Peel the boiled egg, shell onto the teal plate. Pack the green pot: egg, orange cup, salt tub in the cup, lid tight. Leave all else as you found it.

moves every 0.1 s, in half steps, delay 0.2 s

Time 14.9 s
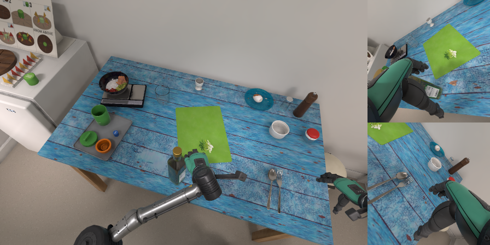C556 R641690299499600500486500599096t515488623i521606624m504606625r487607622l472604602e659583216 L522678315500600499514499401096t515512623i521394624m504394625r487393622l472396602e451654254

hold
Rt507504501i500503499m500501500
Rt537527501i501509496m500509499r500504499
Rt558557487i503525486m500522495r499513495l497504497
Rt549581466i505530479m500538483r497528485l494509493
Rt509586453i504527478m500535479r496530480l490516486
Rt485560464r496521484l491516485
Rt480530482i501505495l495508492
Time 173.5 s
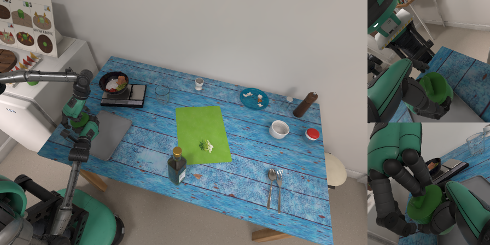C556 R385704384432540561566498575059t513506624i520579624m505582625r487584621l472588610e396701252 L385689380494600506564499577096t516508624i523397625m506397626r490460561l478461555e328631377

L501480497r500500502
Lr500500502
Lr500500502l501500501
R504500507500498500500 L498498501500498500500r500500502
R525502539498486501500 L490482503499488498500l501500501
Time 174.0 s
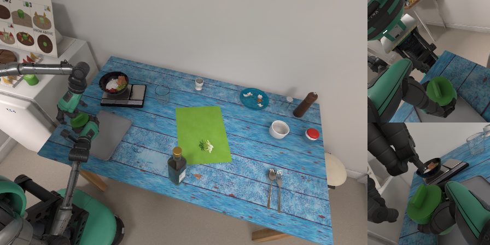C556 R385704384432540561566498575059t514506624i520579625m504582625r488584621l472588610e396701252 L386683380494600506564499577096t516509624i523397625m506397626r490460564l478460558e328626377

R549506573498472501500 L485468506499472498500l500501501
R566506591498466501500t503537495 L485476511501456497500
R571508588497470502500e600454609 L489490509500444496500e448494523
R548514555498484501500e543474570 L487496505498440497500e442496524
R517524518500494500500 L484496505498438497500e437500523
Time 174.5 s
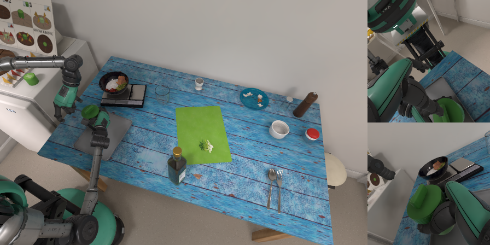C556 R396706401419539543547500588059t514506624i520579625m504582625r488584621l472588610e422694273 L383678382495600505538498593096t516509624i523397625m506397626r490460566l478461560e319624382

R502528499 L483498503500438496500e431502521
R499520498 L482496506500438496500e425502518
R499512498 L483498507500440496500e425500513
L483500510500440496500e424498509
L483500510500438496500e424494504
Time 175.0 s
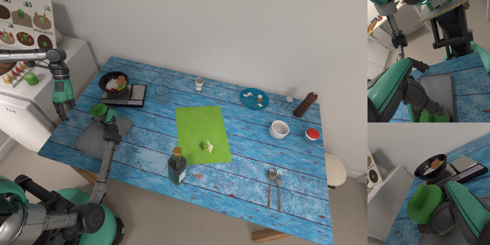C556 R398711403417539540544500590059t515506624i520579625m505581625r488584621l472588610e422694276 L379678383496600502481497598096t516509624i523397625m506397626r490460566l478461560e300624387

R500500500 L482500508500438496500
L481498507500438496500
L483498507500440496500
L483500507500440496500e433488488
L483500507500442496500e438482485
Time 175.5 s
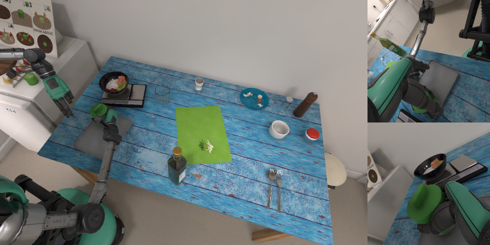C556 R398711403417539541544500590059t515506624i520579625m505581625r488584621l472588610e422694276 L374678385498600501430499572096t516509624i523397625m506397626r490460566l478461560e280623387

L490498503498464497500
L496498500499488498500
L500500500
hold
Rt502528497i500487498m499491498r500495500
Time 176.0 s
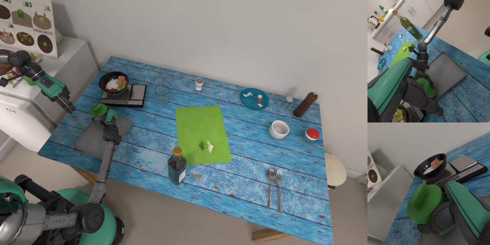C556 R398711403417539541544500590059t515506624i520579625m505581625r488584621l472588610e422694276 L372678386501600500413501550096t516509624i523397625m506397626r490460566l478461560e271620385

Rt500509500i500495500m500497500r500498500l500501500
Rt500499500i500501500m500501500r500501500
Rt500499500l500501500
Rt500499500i500502500m500502500r500502500l500502499
Ri500502500m500502500r500503500l500502499
Rt500496500i500507500m500507500r500506500l500506498
Rt500490500i500515500m500512500r500510500l500510496
Rt501486499i500522499m500516500r500511500l499514494
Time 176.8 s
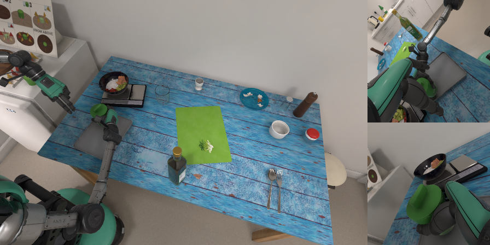C556 R398711403417539541544500590066t515502624i521582625m504584625r488587621l473588610e422694276 L372678386500600500413500550096t516509624i523397625m506397626r490460566l478461560e271620385

Rt501485497i500517499m500516500r500515500
Rt501489496l499507496
Rl500504498
Rt500498498
Rt501502500
